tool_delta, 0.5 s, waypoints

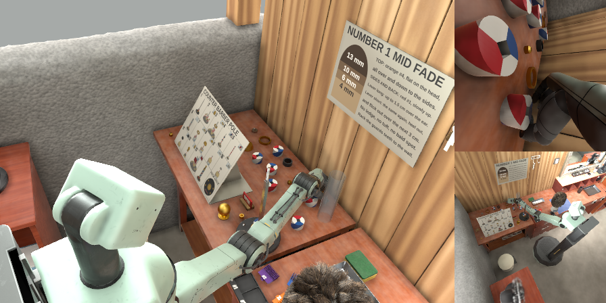R 444 1070 1042, 69 72 6, -9 0 100, 16, tips 22 32 129, 23 81 130, 8 53 89, -13 48 80. Base. Camera 1836, 3 64 77, 100 -5 0

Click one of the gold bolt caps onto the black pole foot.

R500500500499501500490t500503500i501490500m500500500r500500500 B500500500
